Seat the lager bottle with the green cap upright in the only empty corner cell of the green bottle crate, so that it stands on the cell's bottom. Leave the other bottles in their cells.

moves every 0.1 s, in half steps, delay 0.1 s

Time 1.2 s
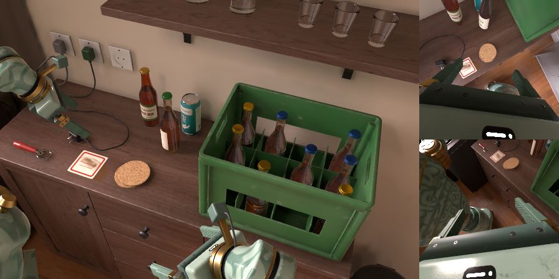C547 R492662329441564549571513569110e518672245 L424667417544587521546498411110e336654404

hold
L511498505501496499500
L530494518506492494491
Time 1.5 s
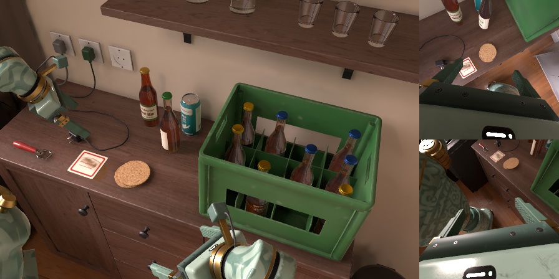C547 R492662329441564549571513569110e518672245 L424667418544587521546498411110e336654404

L553488532508486491500
R499498499 L570480543510482487488
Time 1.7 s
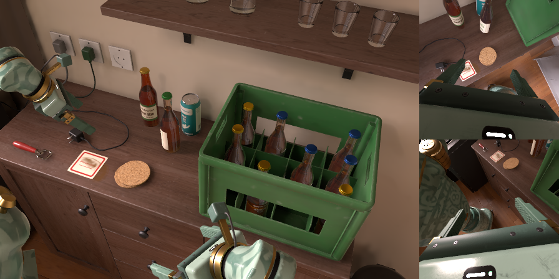C547 R492662329441564549571513569110e518672245 L428666420546585525550499413101e338654406

L570480540510482487500e572508553
L554484530510486490500e561516543
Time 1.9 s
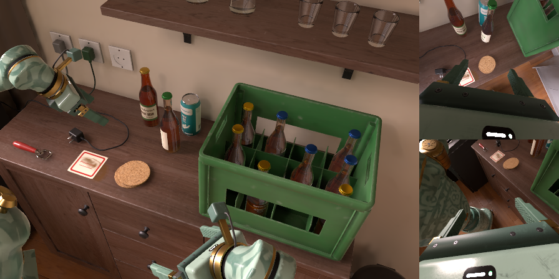C547 R492662329441564549571513569110e518672245 L436664425547583531555500417089e345653412

L540486522508488491500
L534486519507490493500
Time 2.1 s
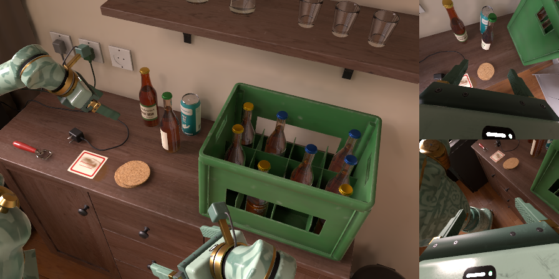C547 R492662329441564549571513569110e518672245 L441663428548580536559501419089e352655417

L534488522506490494488
L544488532508486491500
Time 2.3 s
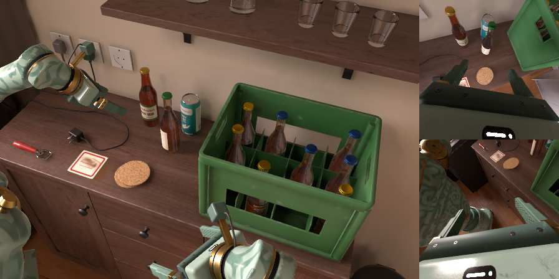C547 R492662329441564549571513569110e518672245 L445661430548578539562501422078e357656419

L563484541511482489500
L574486544513480487494
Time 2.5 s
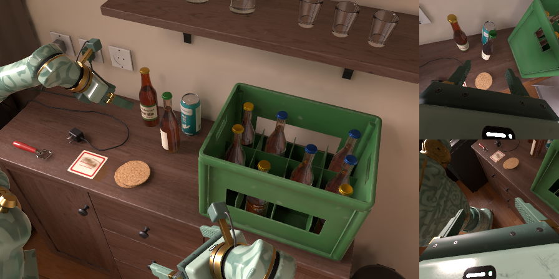C547 R492662329441564549571513569110e518672245 L450660434548575545567501426077e359653420

L577500547512480484500
R500500500 L566512544511482486500
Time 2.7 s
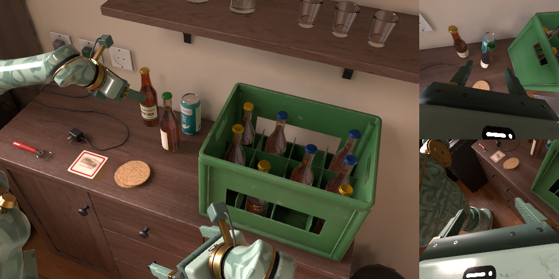C547 R492662328441564549571513569110e518672245 L460660440548570553574501432071e364641418

L543518536510488490500
L524516524507492493500
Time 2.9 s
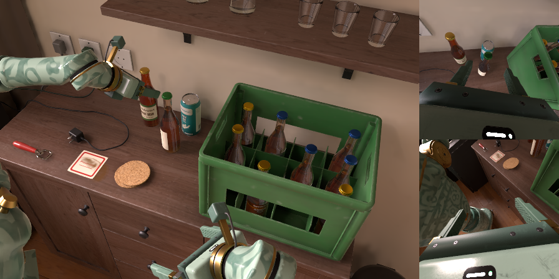C547 R492662329441564549571513569110e518672245 L465661443547567557577501436071e367639418

L510510513
hold
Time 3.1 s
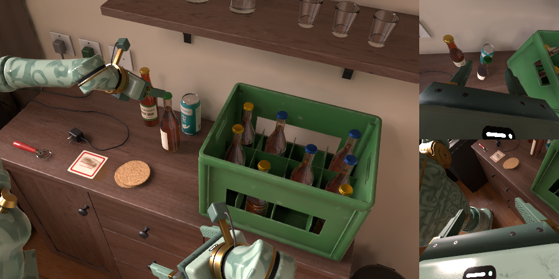C547 R492662329441564549571513569110e518672245 L467663446547565559578500438071e369638419

L499500499501500499500
hold
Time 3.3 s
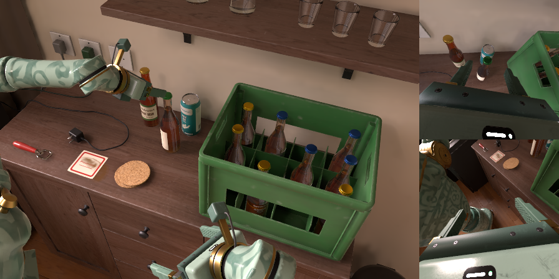C547 R492662329441564549571513569110e518672245 L467663446547565559578500438071e369638419

hold
hold
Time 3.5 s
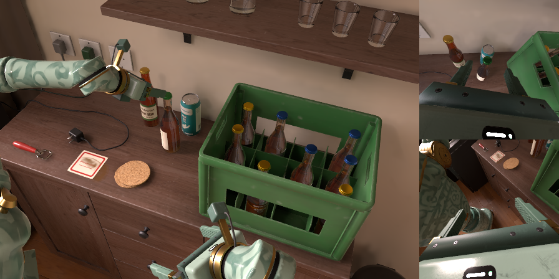C547 R492662329441564549571513569110e518672245 L467664446548564560578500438071e369638419

hold
L497498500
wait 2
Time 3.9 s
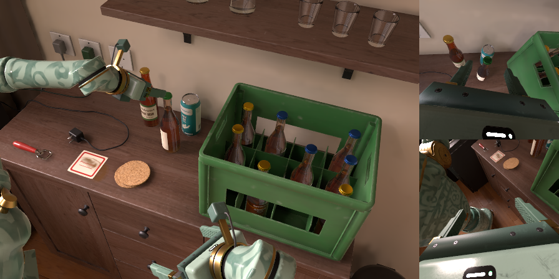C547 R492662329441564549571513569110e518672245 L467663446548564560578500438071e369638419

L499498499
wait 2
L504510507
L512526517500500500494
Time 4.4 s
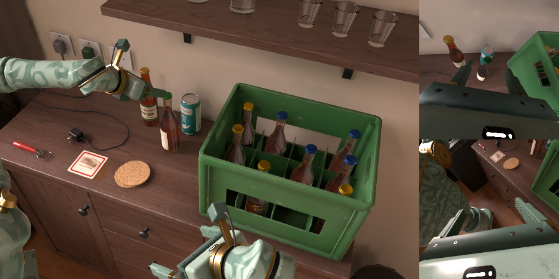C547 R492662329441564549571513569110e518672245 L467663446548565560578500438071e369638419

L519542527
L522548532500500500488
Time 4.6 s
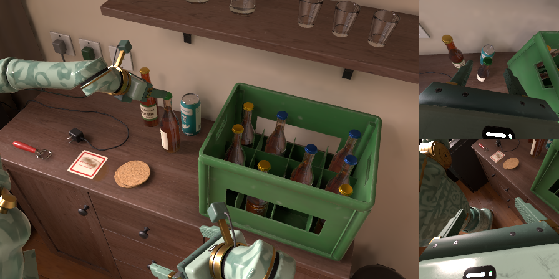C547 R492662329441564549571513569110e518672245 L468666447547565560578500438065e370639419

L522546532
L520542528501500499496
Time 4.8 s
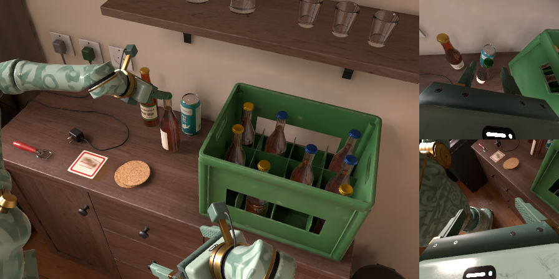C547 R492662329441564549571513569110e518672245 L470671451547565560578500438053e372640420

L519536524
L514528520
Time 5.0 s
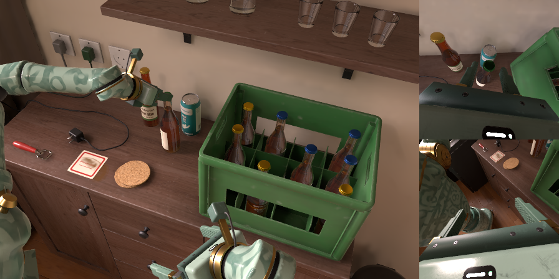C547 R492662329441564549571513569110e518672245 L473676454547565560578500438049e374641421

L512518514
L507512510
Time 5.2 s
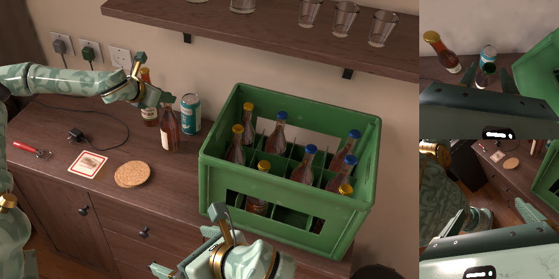C547 R492662329441564549571513569110e518672245 L474679456548564560578500438049e375642422

L504506504
hold
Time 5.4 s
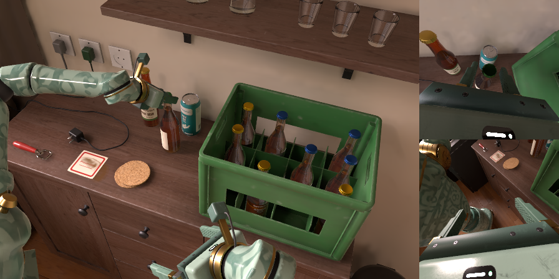C547 R492662329441564549571513569110e518672245 L475681457548564560578500438049e377642422

hold
L499498499500500500460
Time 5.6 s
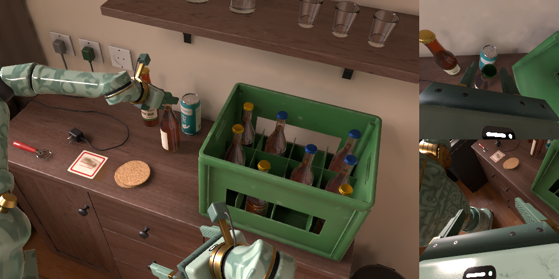C547 R492662329441564549571513569110e518672245 L476681458548564560578500438049e377642422

L499498499500500500460
L499498499500500500470
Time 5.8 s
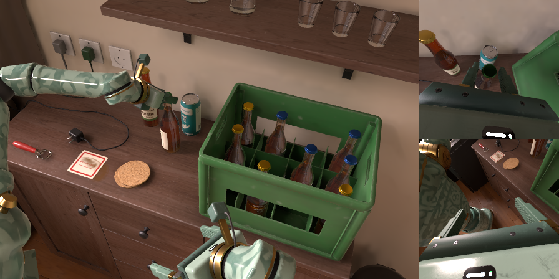C547 R492662329441564549571513569110e518672245 L476681458548564560578500438030e377642422

hold
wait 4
L499478499
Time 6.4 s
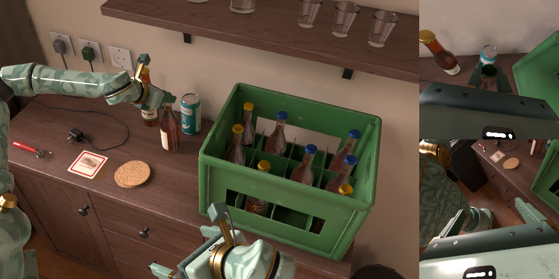C547 R492662329441564549571513569110e518672245 L476681458548564560578500438030e377642422

L497456494
L491434478
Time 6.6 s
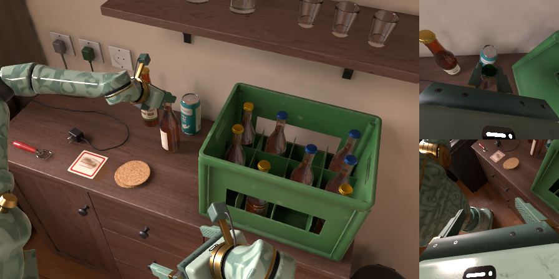C547 R492662329441564549571513569110e518672245 L476681458547565560578500438030e377641422

L482424455501502499500
L475424434501506499500
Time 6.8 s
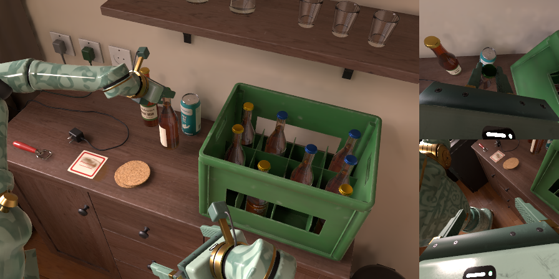C547 R492662329441564549571513569110e518672245 L475675456547565560578501438030e376639421

L470426418503512497500
L470430413503518497500
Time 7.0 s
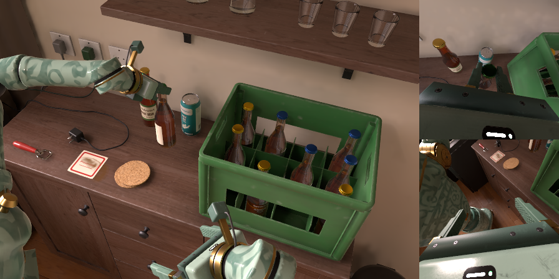C547 R492662329441564549571513569110e518672245 L473667450548565559577501436030e374636419

L473428413501524496500
L477426414503530497500
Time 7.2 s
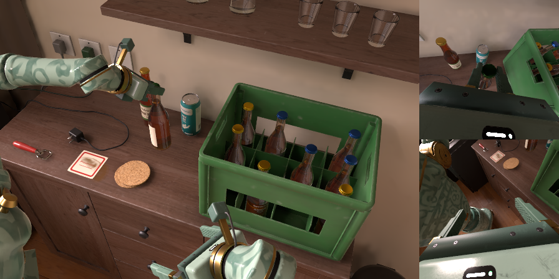C547 R492662329441564549571513569110e518672245 L469658438553564555572500430030e368635417

L482420415503534497500
L486416417503536497500e483496492
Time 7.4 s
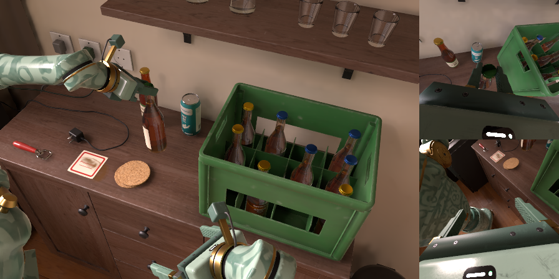C547 R492662329441564549571513569110e518672245 L467652432558564550566500425030e366635416

L493414421504538496500e491490492
L500414428504538496500
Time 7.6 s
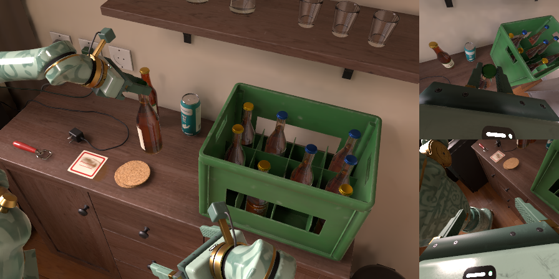C547 R492662329441564549571513569110e518672245 L466644423564564543555500417030e364634415

L509410433503538494500
L520408439503540494500
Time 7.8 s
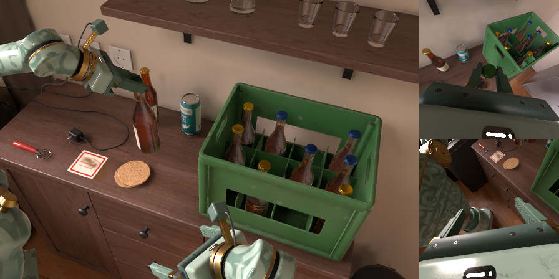C547 R492662329441564549571513569110e518672245 L466635416570563534544500410030e364632413

L533406446503540494500
L553410454504536496500
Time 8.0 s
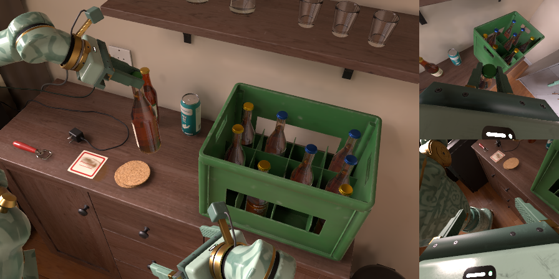C547 R492662329441564549571513569110e518672245 L468626409575562523530499405030e365627411

L570416459504534496500
L586434472503530494500
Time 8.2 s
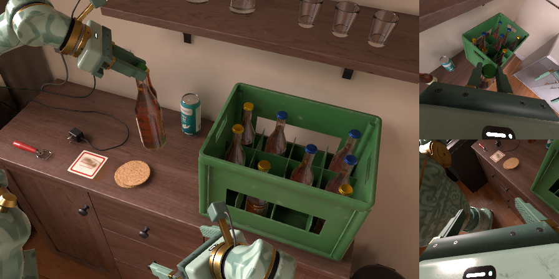C547 R491662329441564549571513569110e518672245 L473617404578562513517499402030e370621409

L597448480501526496500
L602466487501520496500
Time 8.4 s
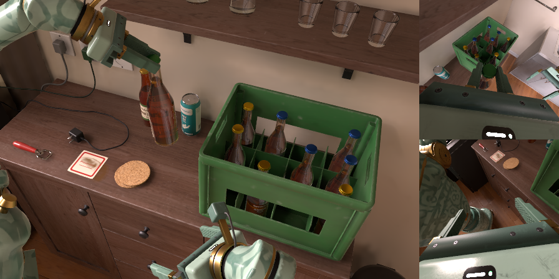C547 R492662329441564549571513569110e518672245 L482610401579561505506499400030e377616406

L603478488501514496500e595482486
L592490491503508497500
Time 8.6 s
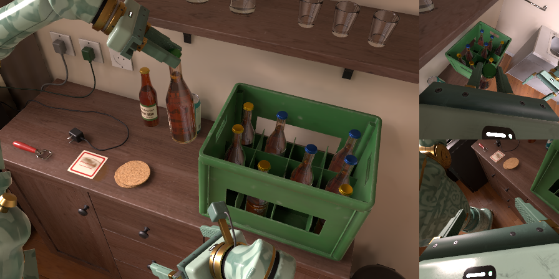C547 R492662329441564549571513569110e518672245 L493607400580560498498499400030e387612404

L581498494501504499500
L566510495
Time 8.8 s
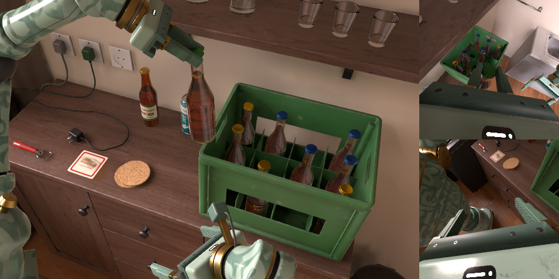C547 R492662329441564549571513569110e518672245 L503606399580560496495500400030e397611403

L554524496
L535544498
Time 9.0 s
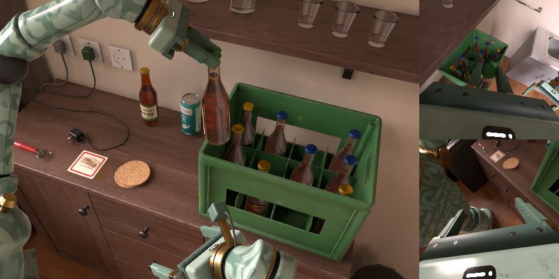C547 R492662329441564549571513569110e518672245 L511607398580559495494500400030e403611401

L520558500
L507572501
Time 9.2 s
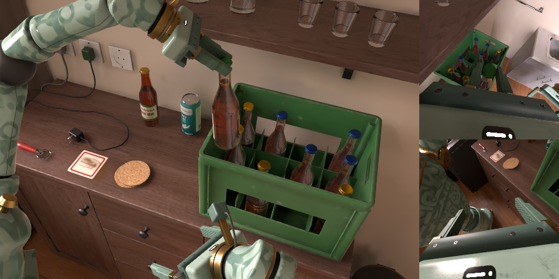C547 R492662329441564549571513569110e518672245 L515612398581559495494500400030e405612402

L503582500500500503500
L503590497e492528528
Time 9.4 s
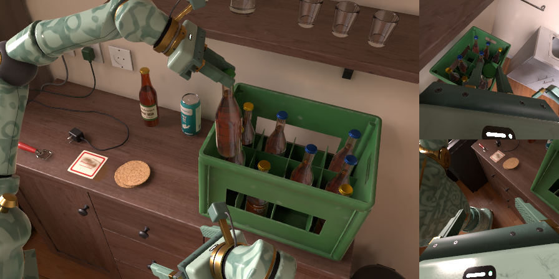C547 R492662329441564549571513569110e518672245 L517622398581559496495500400030e404615406

L504588496500500506500e498528525
L501578496
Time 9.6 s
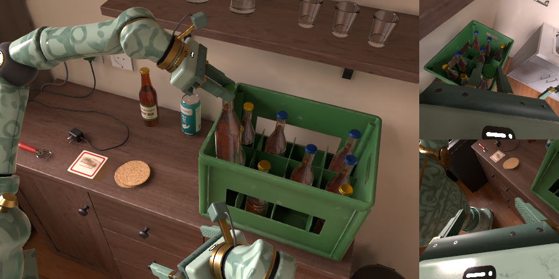C547 R492662329441564549571513569110e518672245 L517630397580559496494500400030e403617407

L500564497501500504500
L497548497
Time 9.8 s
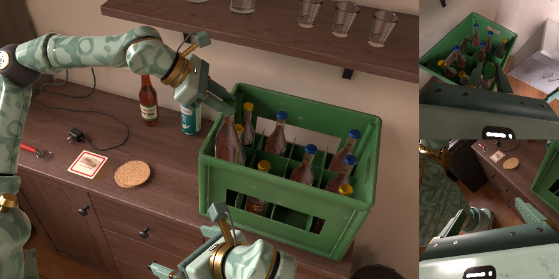C547 R492662329441564549571513569110e518672245 L518639397579561496494500400030e403619410

L497532497
L497514497
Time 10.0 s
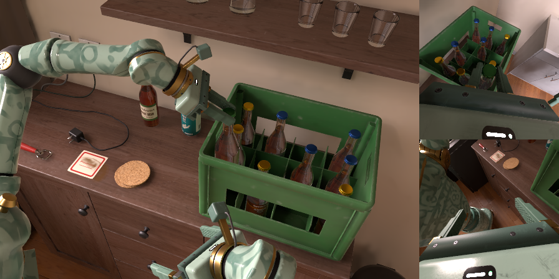C547 R492662329441564549571513569110e518672245 L518645397579562496494501400030e403621411

L497502500
hold
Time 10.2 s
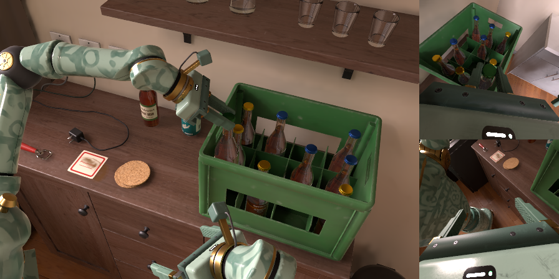C547 R492662329441564549571513569110e518672245 L518647397578562496494500400030e403621411

hold
hold
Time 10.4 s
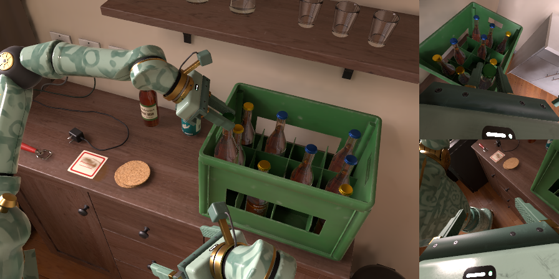C547 R492662329441564549571513569110e518672245 L518647397578562496494500400030e403621411

hold
L497494497
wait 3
L499516499500500503500
L500536500500500508500
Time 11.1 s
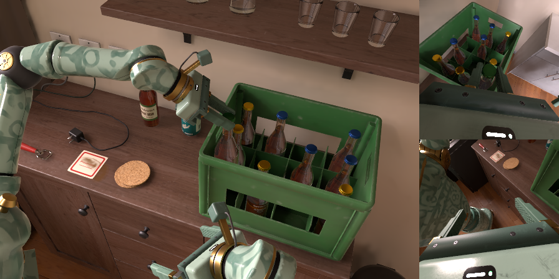C547 R492662329441564549571513569110e518672245 L518647397578562496494500400030e403621411

L500550500500500517500
L499552499502500524500
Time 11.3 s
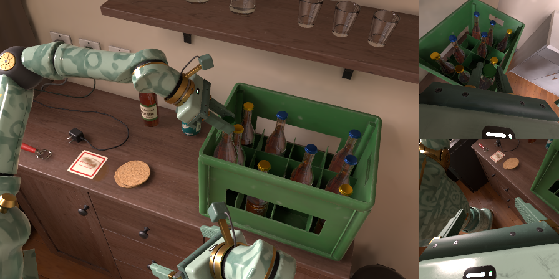C547 R492662329441564549571513569110e518672245 L518651397577564496494500400030e404621411

L499548499502500530500
L496546501503500534500
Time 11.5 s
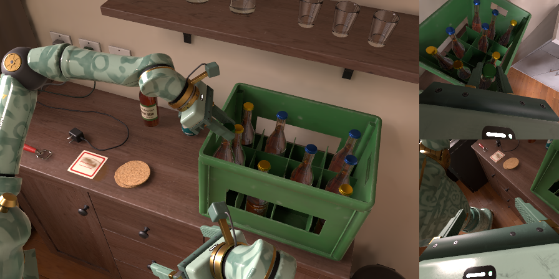C547 R492662329441564549571513569110e518672245 L518657397571570496494500400030e407621410

L496538501503500534500e548504485
L496536501502500533500e551512488
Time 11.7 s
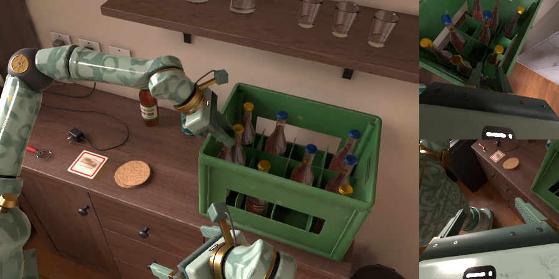C547 R492662329441564549571513569110e518672245 L518662397562579496494500400030e412621408

L497534500502500533500e551516488
L496532499502500530500e548520491
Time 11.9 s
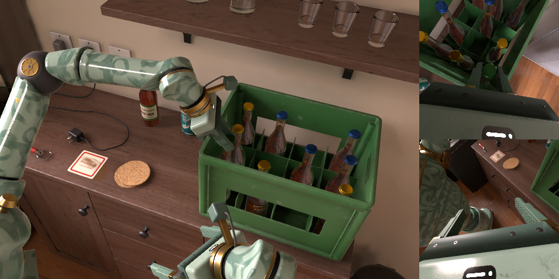C547 R492662329441564549571513569110e518672245 L518667398552585497494500400030e417622407

L494528500502498524500e542528499
L494528500500498517500e530536509
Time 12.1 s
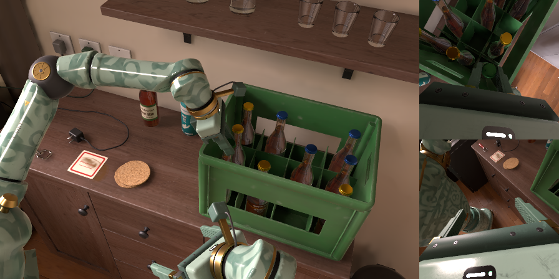C547 R492662329441564549571513569110e518672245 L518671398542591498494500400030e422624406

L497526500500500503500e505536521
L500524500500500489500e485534530
